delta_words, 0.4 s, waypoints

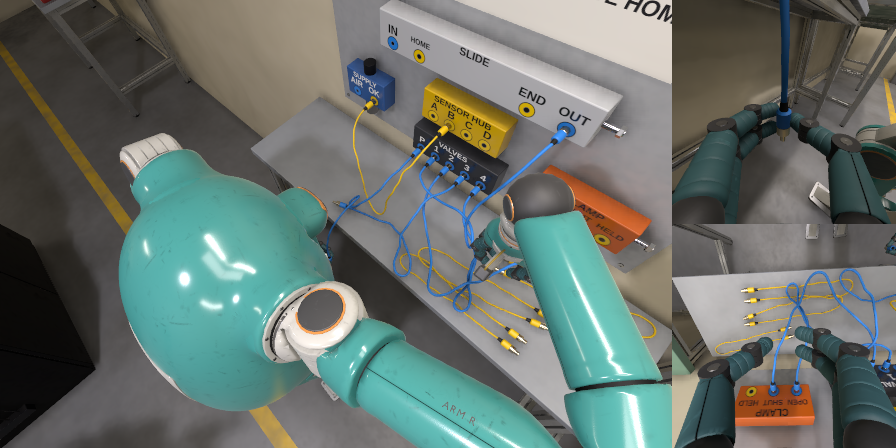R 213 621 250, 9 99 8, -69 1 73, 24, tips 0 -21 145, 12 20 146, -12 20 146. L -172 1107 495, 95 23 -23, -21 -9 -97, 9, tips 0 13 145, 12 -13 146, -12 -13 147. Base. Camera 1675, -11 86 49, 99 13 0

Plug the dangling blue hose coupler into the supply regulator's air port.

R right 0 open 1t500500500i500500500m500500500 L left 2 up 7 near 3 tipaway 0 close 9t500478489i500518492m500519491 B500500500
